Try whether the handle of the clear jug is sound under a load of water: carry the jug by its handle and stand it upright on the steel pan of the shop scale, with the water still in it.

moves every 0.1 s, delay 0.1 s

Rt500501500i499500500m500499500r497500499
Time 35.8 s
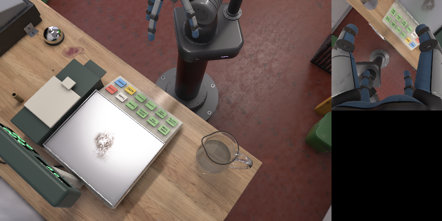C570 R504670378504590456423531556150t500414647i586500647m500586647r414500647e481676469

Ri497500500m500496501r496500498
Rt500512503m500485504
Rt500512504i496500501m500485504
Rt500511503i495500501m500485504
Rt500508502m500485503
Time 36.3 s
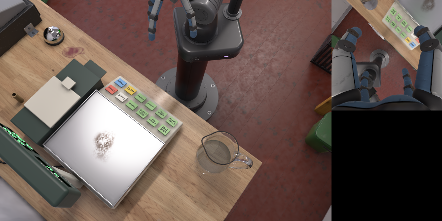C570 R504670378504590456423531556134t500424649i582500647m500574650r411500645e481676469

Rt500505500i496500500m500485502
Rt500504500i496500500m500485501
Rt500504500i496500500m500485500
Rt500506500i495500500m500485500
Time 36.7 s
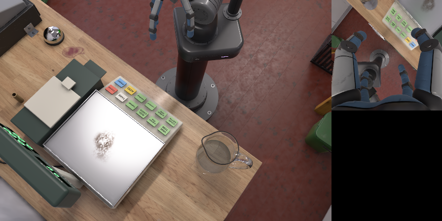C570 R504670378504590456423531556109t500432651i576500648m500556653r411500645e481676469

Rt500506500i495500500m500485499
Rt500506499i495500500m500485498
Rt500505499i495500500m500489498
Rt500505498i496500499m500492497
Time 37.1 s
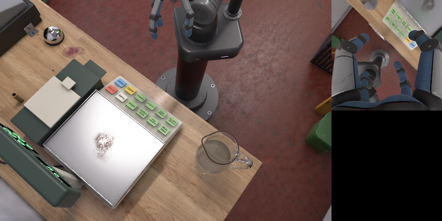C570 R504670378504590456423531556083t500439651i570500648m500538652r410500645e481676469

Rt500507498i496500499m500494497
R504502496499500501500t500508498i496500499m500495497
R510505490498501503500t500508498m500495497
R522511479497503506500
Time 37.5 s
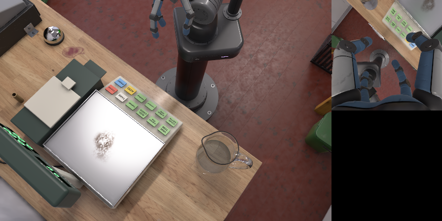C570 R504670378504590456423531556065t500448648i565500647m500529648r410500645e481676469

R532516468495504509500i499500500m500498499
R541520460494505511500
R544522457492505511500
R545522456492505511500
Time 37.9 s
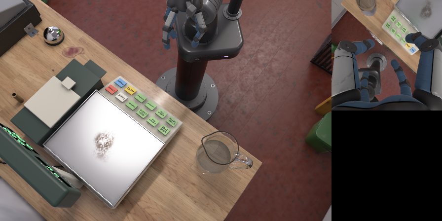C570 R513675368493587452423526558057t500453647i563500647m500526646r410500645e485671467

R545523456492505511500e529472479
R545523455492505512500e535470475
R545523455491505512500
R545522455491505512500
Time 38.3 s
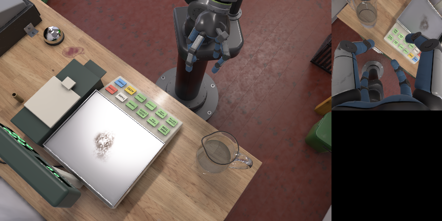C570 R529682353478581445424521561057t500453647i563500647m500526646r410500645e495661460

R545523456491505511500
R545522456491504511500
R545523455491504511500
R545522455490504512500
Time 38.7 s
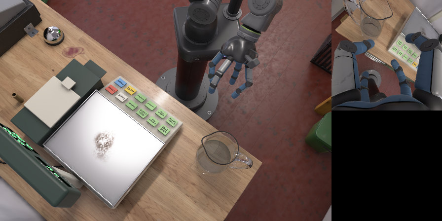C570 R546691335462569439425516564057t500453647i563500647m500526646r410500645e521648448

R545523455490504512500
R544524455490504512500
R542525454489504512500
R538527454488504512500
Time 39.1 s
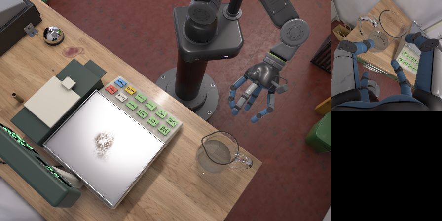C570 R561699319449555434426512567057t500453647i563500647m500526646r410500645e552647437

R532530455487503513500e580527469
R521531460486502513500
R508531468486501512500
R499525477488500509500
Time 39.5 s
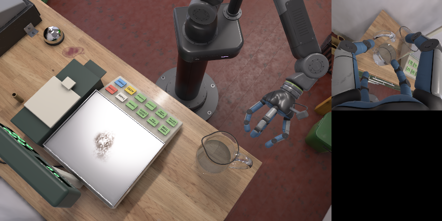C570 R570708305440539430428511568057t500453647i563500647m500526646r410500645e572654428

R496518485492499507500
R497509492
hold
hold
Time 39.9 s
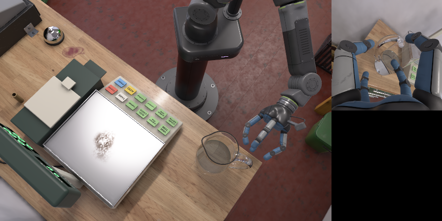C570 R570715298437525426426511567057t500453647i563500647m500526646r410500645e583661423

hold
R497500492499500500500
R493499482
R488499471
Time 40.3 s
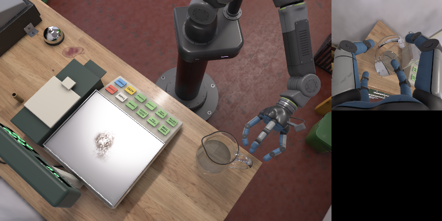C570 R569715296437524426426512566057t500453647i563500647m500526646r410500645e583662422

R487498465
R486498464
R487498468
R490497477
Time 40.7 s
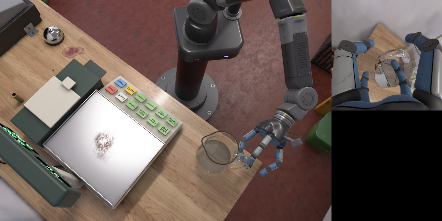C570 R564714285437524426426512567057t500453647i563500647m500526646r410500645e584666416

R494496485
R497496492
hold
hold
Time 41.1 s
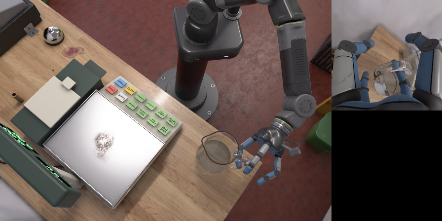C570 R562713280437524426426512566057t500453647i563500647m500526646r410500645e584668411

hold
Rt500511500i490500500m500494501r505500501
Rt500509503i487500500m500489496r504500500
Rt500509503i494500502m500487494r504500500
Rt500511502i494500503m500487494r505500501
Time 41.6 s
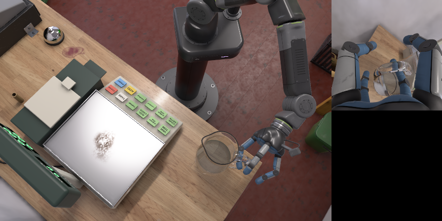C570 R562713280437524426426512566044t500461648i556500647m500521646r414500646e584668411

Rt500514499i494500502m500488493r506500501
Rt500516498i492500502m500488493r506500501
Rt500513497i491500501m500489492r506500501
Ri491500501m500489492r506500501
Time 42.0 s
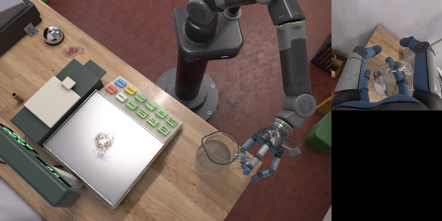C570 R562713280437524426426512566011t500478648i547500650m500505637r421500646e583668411

Rt500504499i490500500m500489491r505500500
R502500500i490500500m500489492r504500500
Ri489500499m500490491
Ri489500499m501490491
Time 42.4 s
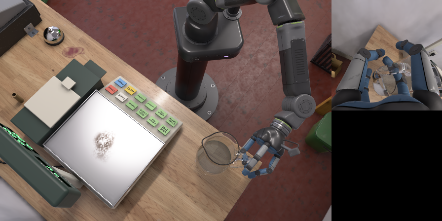C570 R562713280437524426426512566000t500484647i536500650m500496631r427500647e583668411

Ri489500498m501490490
Ri490500498m502491492
Ri490500498m502492493
R502498500500500501500i491500498m503493495
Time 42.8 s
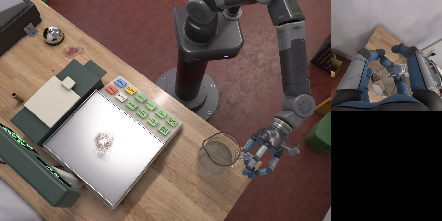C570 R562713280437524426426512566000t500484647i524500649m499490626r428500647e584668411

R502496500501500503500m503493497
R502494500503500507500m503494498
R501491500504500510500m504493497
R500489500505500512500m505493495
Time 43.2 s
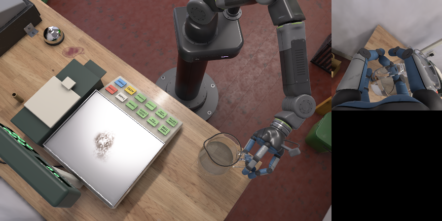C570 R562713280437523426426509566000t500483647i516500647m499488626r427499647e584668411

R499488501505500512500m507492491r502505500e504503500
R499488501505500512500m507491490r504510500
R498487501505501511500r506510501
R498486501505501510500m508490490r506510502
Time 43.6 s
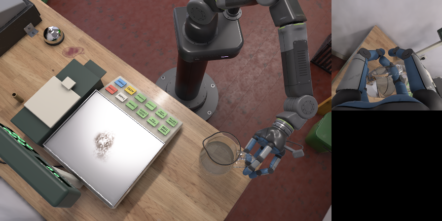C570 R562710280434518427425497567000t500483647i516500647m496492630r427490645e586669411

R499484501505500509500r507510503
R500486501
R500489501504500506500
R500494501504500505500
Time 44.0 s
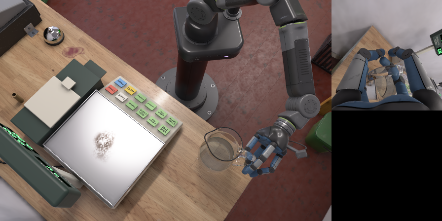C570 R562706280433515428426491567000t500484647i516500647m496493630r428488646e585669411

hold
hold
R499488500504500505500
R498477500504501505500
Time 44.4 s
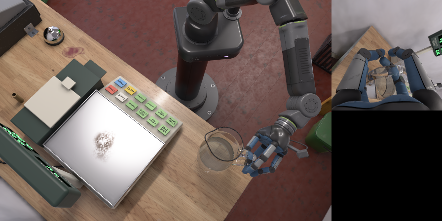C570 R562705280433516428426489567000t500484647i516500647m496493630r428487646e585669411

R496458500
R493447500503502504500
R483443500503503504500
R471449499503504504500e485490501
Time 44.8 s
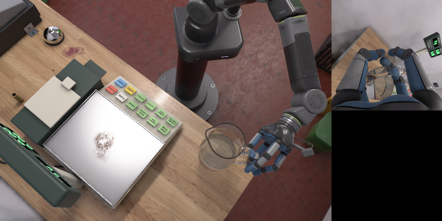C570 R560692280431515429427488568000t500484647i516500647m496494631r428486646e580665412

R458461500503505504500
R450471500503505504500
R444481500503506504500
R442487500503506504500
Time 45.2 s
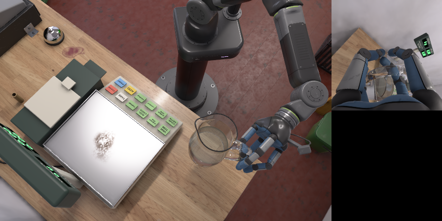C570 R545679280427515433432488572000t500484647i516500647m496494631r429486646e574662411

R441491499503506504500
R442493500503506504500e488499493
R441495500503506504500e489500491
R440496500503506503500e489501490
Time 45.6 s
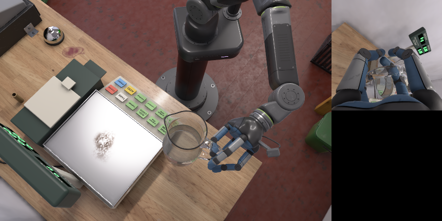C570 R524676280422515439437488577000t500484647i516500647m496494631r429486646e569661409

R440498500504507503500e487502487
R439497500503507503500e486503486
R439498500504507503500e485505484
R439498500503506503500e484506483
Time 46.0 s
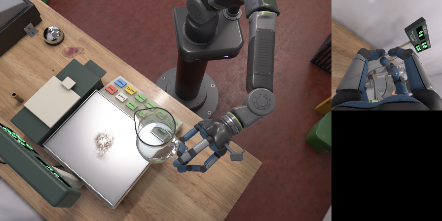C570 R503676280417515446444488582000t500484647i516500647m496494631r429486646e564662404

R439498500504506503500e483507482
R439499500503506503500e482508481
R440501500504506503500e480510479
R442504500504506503500e480512479
